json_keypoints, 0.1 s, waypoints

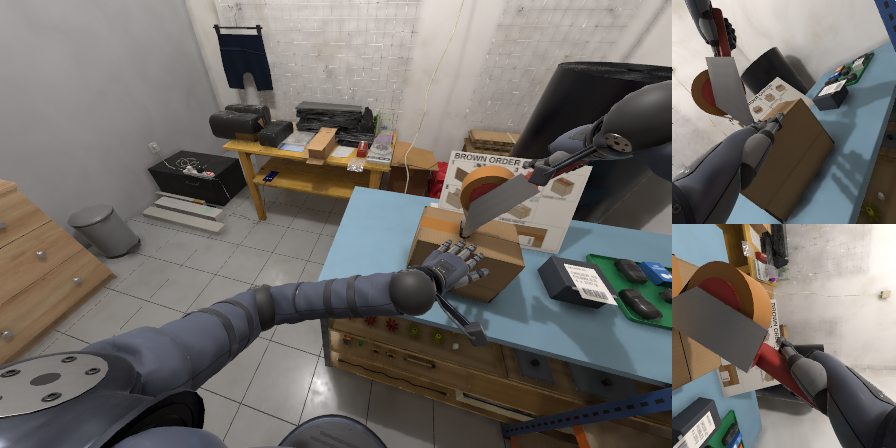R 637 -313 1165, 28 -63 -73, 94 34 6, 0, tips 65 97 77, 21 43 79, 5 43 75, -11 41 70, -28 43 67. L 483 -144 932, 33 -22 -92, -76 51 -40, 28, tips 55 -104 74, 26 -141 100, 4 -153 102, -17 -145 97, -40 -123 86. Base. Head 17 43. Camera 128 25 1396, 70 22 -68, 30 -96 0
{"right": {"points": [603.4, -237.7, 1252.7, 627.1, -316.1, 1164.4, 645.9, -309.3, 1165.7], "thumb": [64.6, 97.2, 77.4], "index": [21.5, 43.5, 79.3], "middle": [5.1, 43.5, 75.4], "ring": [-11.3, 41.3, 70.3], "little": [-28.3, 42.8, 66.6]}, "left": {"points": [443.5, -117.2, 1042.4, 465.1, -132.0, 922.9, 501.7, -156.3, 942.1], "thumb": [55.4, -104.1, 74.4], "index": [26.4, -141.1, 100.1], "middle": [4.4, -153.0, 102.0], "ring": [-17.3, -144.9, 97.5], "little": [-39.8, -122.9, 85.5]}, "base": [0.0, 0.0, 0.000], "head": [0.300, 0.749]}

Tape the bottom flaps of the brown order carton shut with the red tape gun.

{"right": {"points": [600.8, -282.3, 1238.8, 623.9, -357.1, 1147.3, 642.7, -350.3, 1148.8], "thumb": [64.3, 95.4, 79.8], "index": [21.7, 43.4, 75.8], "middle": [5.0, 43.8, 71.3], "ring": [-11.6, 43.0, 67.7], "little": [-28.7, 44.4, 66.1]}, "left": {"points": [440.4, -115.2, 1041.7, 461.7, -129.9, 921.9, 498.9, -154.7, 941.5], "thumb": [54.3, -104.0, 74.5], "index": [27.0, -144.9, 95.8], "middle": [4.4, -152.6, 102.1], "little": [-39.9, -122.9, 85.6]}, "base": [-0.2, 0.0, 0.000], "head": [0.298, 0.749]}
